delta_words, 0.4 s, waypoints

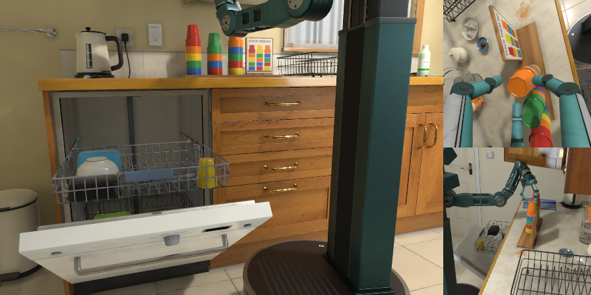R 59 -256 1539, 21 92 33, -48 39 -78, 61, tips 0 -39 152, 34 19 152, -34 19 153. Base. Camera 890, 0 19 98, 100 1 0

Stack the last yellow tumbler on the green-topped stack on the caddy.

R left 39 down 2 near 59 tipaway 6 ccw 4 tipleft 1 open 9t500496500i504502500m497502500 B500500500
